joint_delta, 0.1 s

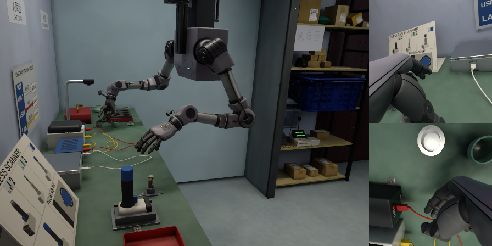R joints -9 48 105 71 -65 139, 462 -390 101, 62 72 -32, -23 -21 -95, 17, tips 15 31 125, 22 63 125, 5 63 126, -11 40 66, -27 38 59. L joints -31 11 133 -9 -45 46, 378 308 139, 42 -20 -88, -84 -46 -30, 96, tips 15 12 123, 26 -105 124, 5 -106 125, -16 -106 122, -40 -102 103. Torso joints 509. Base. Camera 726 1392 569, -41 -87 -27, -91 42 3

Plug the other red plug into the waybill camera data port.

R488511508507511504501t500499500i500502500m500501500r500500500l500500500 L500499500500500499500t500500500 B500500500
